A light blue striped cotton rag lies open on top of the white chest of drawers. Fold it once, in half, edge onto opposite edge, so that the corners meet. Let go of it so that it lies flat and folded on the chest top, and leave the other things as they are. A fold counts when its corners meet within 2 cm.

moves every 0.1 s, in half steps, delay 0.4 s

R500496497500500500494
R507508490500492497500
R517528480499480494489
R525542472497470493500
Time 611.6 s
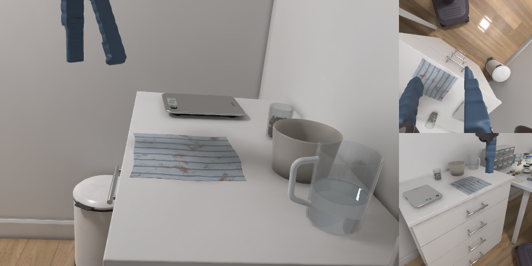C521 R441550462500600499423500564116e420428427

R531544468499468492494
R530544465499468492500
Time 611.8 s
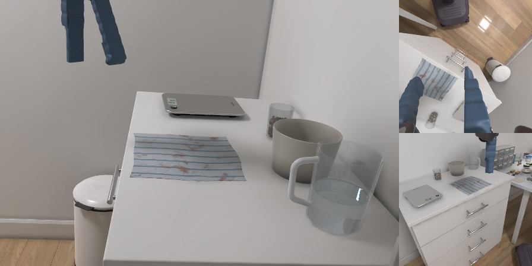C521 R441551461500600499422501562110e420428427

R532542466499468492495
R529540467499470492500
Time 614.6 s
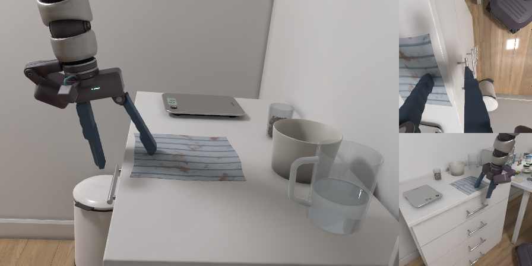C521 R459599444522597503403522488092e427465430

R472502502500504507500
R464502501498504506500
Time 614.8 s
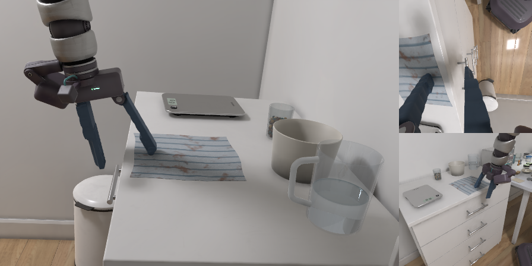C521 R459599444522597503403523487092e427465430

R466502503
R470502503501502506500
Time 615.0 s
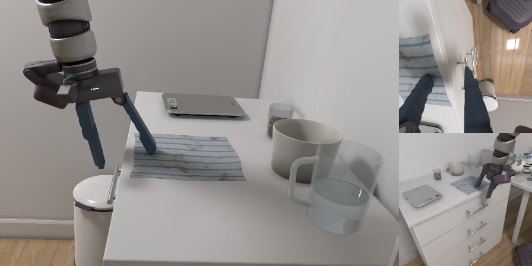C521 R458599444522597503403522488092e426465431

R479502502
R488502499498502506500
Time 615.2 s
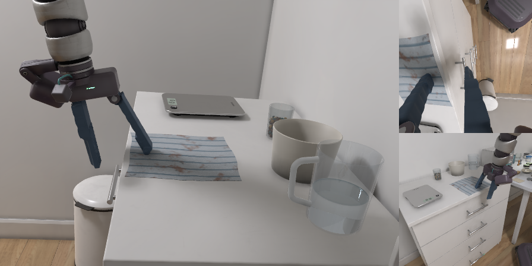C521 R455599445522597502403522490092e423465432

R496502499
hold
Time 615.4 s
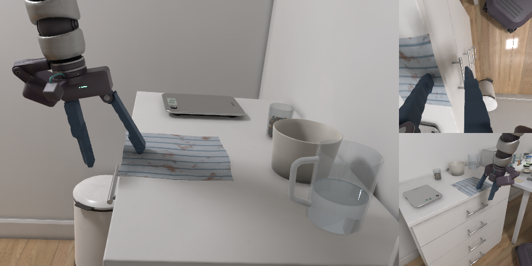C521 R452599445522597502403523490092e421465433

hold
R496494499
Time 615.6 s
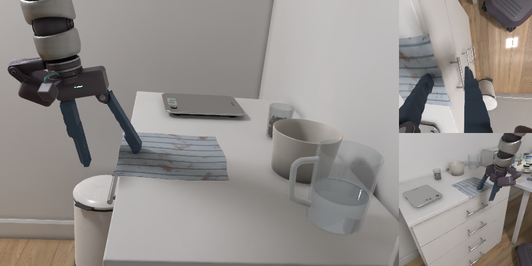C521 R451599445522597502403522491092e420465433

R496482499
R513480502
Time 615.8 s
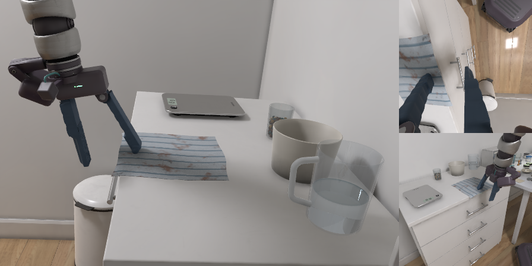C521 R451599445522597502403522491092e420465433

R540490502500500500504
R556498501502500497500
R559500500502500494500
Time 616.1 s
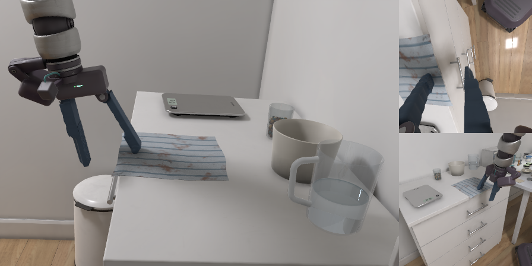C521 R451598445522598501403522491090e421463433

R548498498
R533496499500500497491
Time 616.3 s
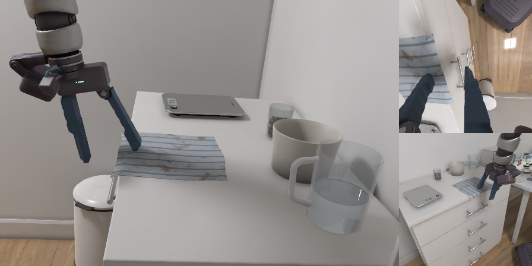C521 R453596445521598501403521491090e425463432

R520490500
R513484499501500498469
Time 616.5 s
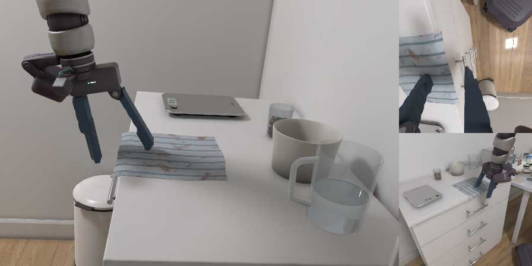C521 R460597446522598502403522491094e429464430

R507480500
R506482499
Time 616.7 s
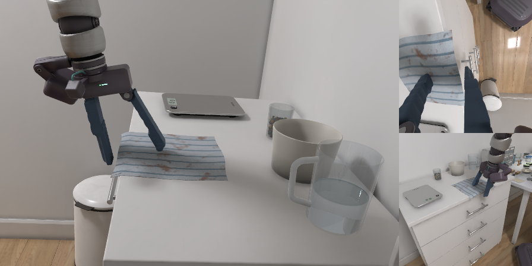C521 R465597446523597502403523491094e432464429

R503488500
hold
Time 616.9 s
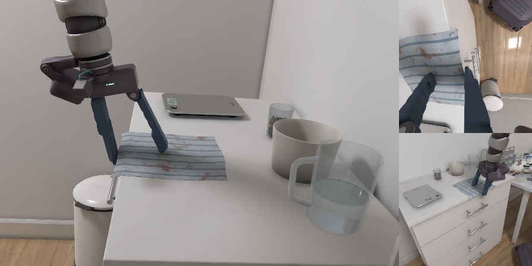C521 R467596446523597502403523491082e433463429

R498496499500500500475
R498496499
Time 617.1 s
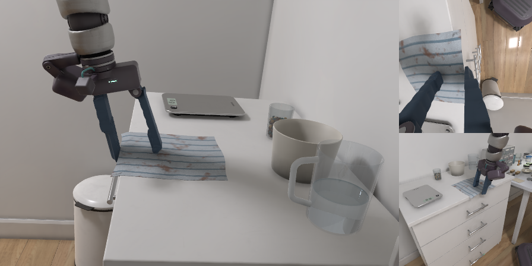C521 R468594446523597502403523491060e433462428

hold
R500496500
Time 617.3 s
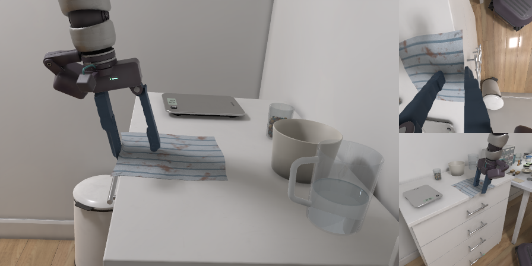C521 R468594446523597502403523491060e433462428

R500496500500500500465
hold
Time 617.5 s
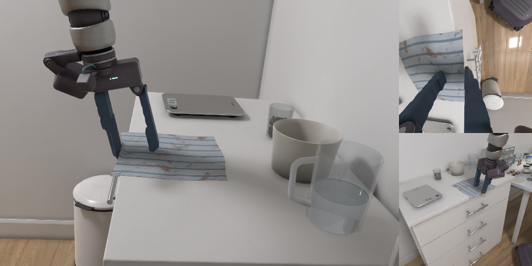C521 R468594446523597502403523491042e433461428

hold
hold
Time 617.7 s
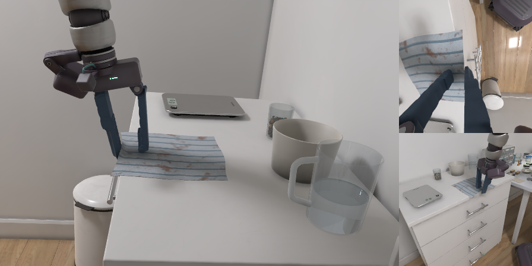C521 R468593446523597502403523491035e433461428

hold
hold
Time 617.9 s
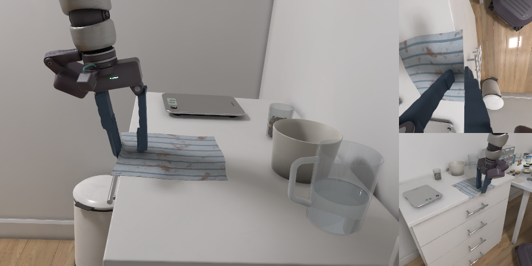C521 R468593446523597502403523491017e433461428

hold
hold
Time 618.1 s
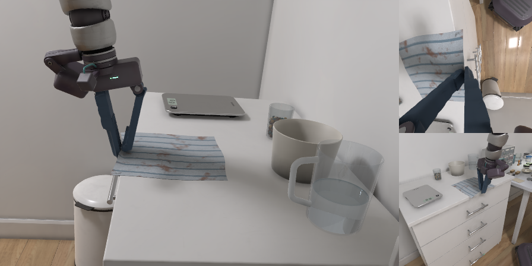C521 R468593446523597502403523491002e433461428

R498496499
R497494498
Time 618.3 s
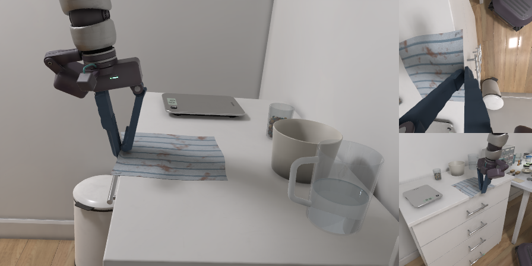C521 R468593446523597502403523491001e433461428

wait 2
R501494498
R500484500
R500472500499500504500
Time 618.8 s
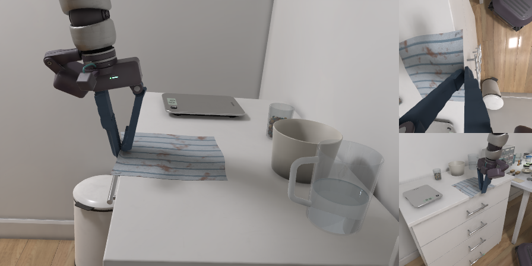C521 R468593446523597502403523491001e433461428

R510468500499500512500
R521474498499500514500
